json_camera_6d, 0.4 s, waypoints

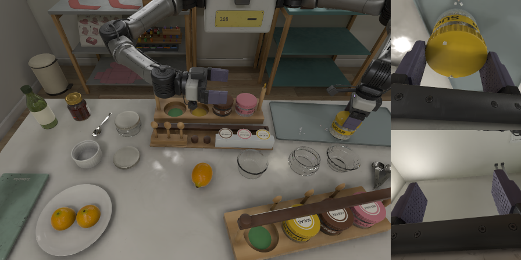R 81 -127 656, 99 8 -9, 12 -73 67, 94. L 542 -45 795, 1 68 74, 46 -66 60, 78. Base. Camera 646, -1 -68 -74
{"right": {"position": [0.081, -0.127, 0.656], "rotation": [0.008, 0.676, 0.737, 0.120, -0.732, 0.671], "gripper": 0.094}, "left": {"position": [0.542, -0.045, 0.795], "rotation": [-0.887, -0.335, 0.317, 0.462, -0.656, 0.598], "gripper": 0.078}, "base": [0.000, 0.000, 0.000]}

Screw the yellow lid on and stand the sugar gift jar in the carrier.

{"right": {"position": [0.081, -0.127, 0.657], "rotation": [0.008, 0.676, 0.737, 0.119, -0.733, 0.670], "gripper": 0.094}, "left": {"position": [0.542, -0.042, 0.800], "rotation": [-0.187, -0.725, 0.663, 0.982, -0.142, 0.121], "gripper": 0.068}, "base": [0.000, 0.001, 0.000]}
